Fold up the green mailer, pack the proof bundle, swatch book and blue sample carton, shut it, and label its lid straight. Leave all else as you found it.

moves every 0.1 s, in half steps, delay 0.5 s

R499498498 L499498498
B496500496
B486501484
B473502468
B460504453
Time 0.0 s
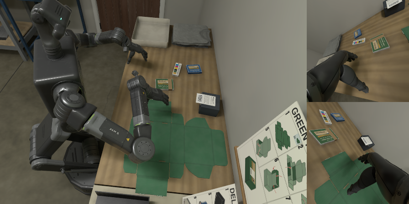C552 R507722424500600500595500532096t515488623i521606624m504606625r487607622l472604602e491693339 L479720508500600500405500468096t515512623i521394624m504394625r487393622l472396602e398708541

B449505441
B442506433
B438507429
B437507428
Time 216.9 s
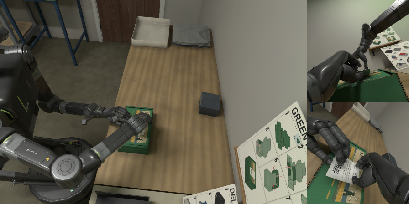C552 R489731390501600501528499596033t515524624i521572625m504572625r487575622l473577609e430677311 L469727391580537453455589493016t515469625i521438626m504438625r487437622l473435609e350750440

L466500506
L446498507e450506512
R496516495 L429494519500502503500t500502500i500498500m500498500r500498500l500498500e436508527
R495494497 L446484563502504506500t500508500i500493500m500492500r500492500l500492500e462510578
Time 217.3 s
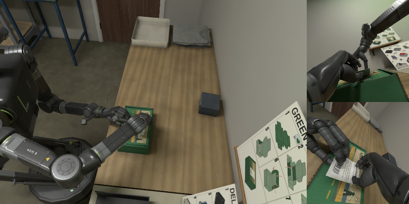C552 R489731390501600501528499596033t515524624i521572625m504572625r487575622l473577609e430677311 L468727391580537453455589493016t515468625i521438626m504438625r487437622l473435609e350750440

R487474498 L479472613506506510500t500513500i500487500m500487500r501490500l500489500
R463470503m500501500 L505464649510508512500t500517500i500484500m500484500r500485500l500485500
R443480510i500501500e486480465 L508460657510510512500t500518500i500482500m500482500r500487500l500483500
R446504507t500499500e486494472 L507460655510510512500t500518500i500482500m500482500r500485500l500485499
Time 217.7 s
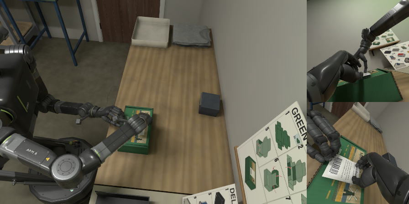C552 R489731390501600501528499596033t515524624i521572625m504572625r487575622l473577609e430677311 L460727392580537453454589493016t515468625i521438626m504438625r487437622l473435609e343751441

R470518502e494502487 L505462644510510512500t500518500i500482500m500482500r500482500l500487497
R489526499 L503472598t500518499i500484500m500482500r500478499l500489495
R494528500 L501488547504502505500t500514499i500491500m500487500r500484499l500491496
R497516500 Li500494499r500491499l500492496
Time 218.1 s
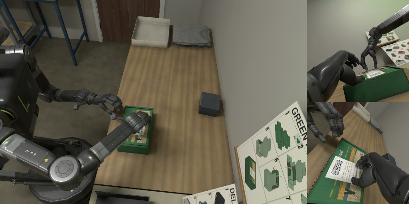C552 R484728390500600500528500596039t515520624i521574626m504574625r487575622l473577609e429675308 L456721416574545451448585500051t515486625i521420626m504420625r487422622l473418610e342750470

R496508495 Ll499493497
R495490497
R487472500m500500501
R464468504
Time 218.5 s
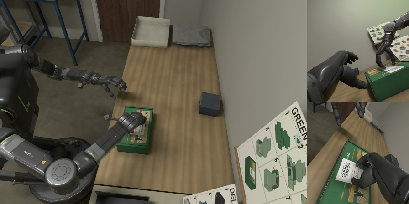C552 R480732390500600500528500596040t515520624i521574625m504574625r487575622l473577609e428675306 L456717435569552450443582506091t515506625i521400626m504400626r487401622l473405607e346740495

R444480506
R449506502
R472518501
R490528501e497506497 L500498500
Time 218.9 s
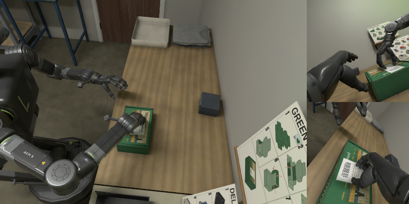C552 R479730390500600500528500596040t515520624i521575626m504574625r487575622l473577609e428675305 L456717435570552450443582506096t515510623i521397625m504396626r487396621l472397603e346739496

R494528502e501508504
R496518501e501506504
R496504498m500501500e500502500
R496476495m500502500e499488496
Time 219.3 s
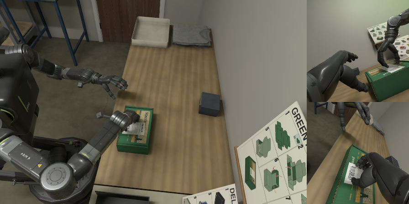C552 R471729391500600500528500596040t515520624i521575626m504574626r487575622l473577609e426673302 L456717435570552450443582506096t515511623i521397625m504396626r487396621l472397603e345739496

R494446490t500497500i500502500m500504500r500502500l500502500e495474488
R483420462t500491500i500508500m500509500r500508500l500508500e477466461
R467422428t500486500i500513500m500513500r500513500l500513500e455468433
R454436395t500483500i500517500m500516500r500516500l500514499e431478409
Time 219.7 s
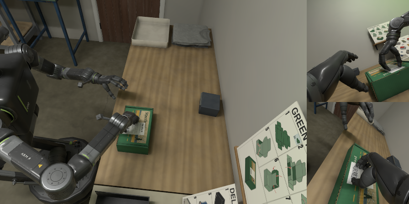C552 R471732391501600500528499596039t515520624i521574625m504573625r487575622l473577609e426675302 L456716435570552450443582506096t515511623i521397625m504396626r487396621l472397603e345739496

R447448377t500482500i500517500m500517500r500517499l500513496e416486403
R444456371t500483499i500514500m500517500r500517500l500511495e405490405
R443456372l499510495
R444458374i500505499r500506500l499507497
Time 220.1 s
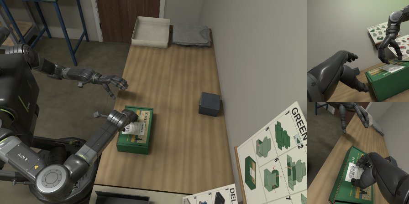C552 R469723387500600500528500596050t515515624i521579626m504580625r487580622l473583609e424671299 L457717436570552450443582506096t515511623i521397625m504396626r487396621l472397603e346739496

R447462384l499504498
R465472419
R480484459
hold
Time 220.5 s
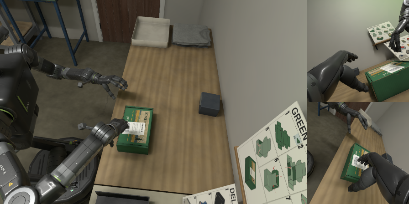C552 R458712362501600500528500596096t515491624i521601626m504603625r487603622l473599605e405667278 L456716435570552451443582506096t515511623i521397625m504396626r487396621l472397603e345738496

R500498500
hold
hold
hold
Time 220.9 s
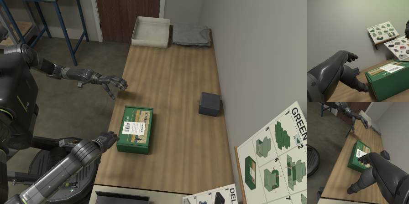C552 R451707346501600501528499596096t515490624i521602626m504604625r487605622l472603603e392667270 L456716435570552451443582506096t515511623i521397625m504396626r487396621l472397603e345738496

hold
hold
R501500502 L498500501
hold
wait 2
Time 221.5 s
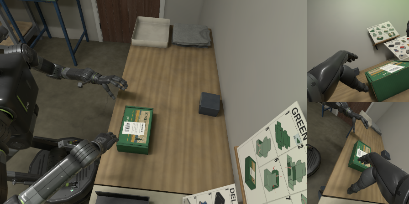C552 R451706345500600500528500596096t515490624i521602626m504604625r487605622l472603603e391667269 L456716435570552451443582506096t515511623i521397625m504396626r487396621l472397603e345738496

hold
hold
hold
hold
hold
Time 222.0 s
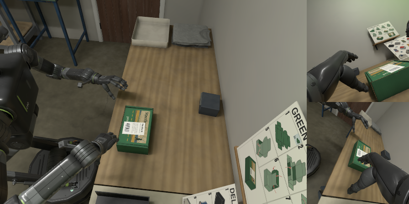C552 R451707345500600500528500596096t515490624i521602626m504604625r487605622l472603603e391667269 L456717435570552451443582506096t515511623i521397625m504396626r487396621l472397603e345738496

hold
hold
hold
hold
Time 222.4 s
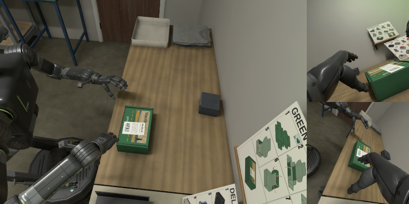C552 R451707345500600500528500596096t515490624i521602626m504604625r487605622l472603603e391667269 L456717435570552451443582506096t515511623i521397625m504396626r487396621l472397603e345738496

hold
hold
hold
hold
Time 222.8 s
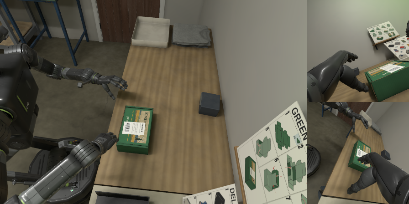C552 R451707345500600500528500596096t515490624i521602626m504604625r487605622l472603603e391667269 L456717435570552451443582506096t515511623i521397625m504396626r487396621l472397603e345738496

done
